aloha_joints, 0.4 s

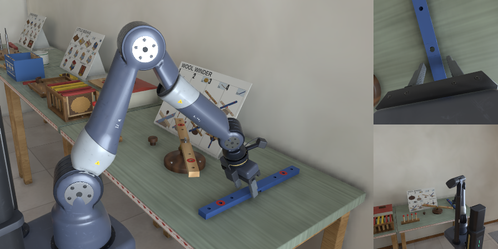R joints 31 31 100 19 28 -37, 490 -221 28, 40 -6 -91, -17 -99 -1, 56. Torso joints 391. Base. Camera -358 -704 625, 70 60 -38, 66 -75 3
[0.548, 0.541, 1.739, 0.340, 0.494, -0.651, 0.51, 0.391, 0.000, 0.000, 0.000]

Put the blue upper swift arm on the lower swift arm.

[0.543, 0.571, 1.735, 0.355, 0.468, -0.665, 0.45, 0.391, 0.000, 0.000, 0.000]
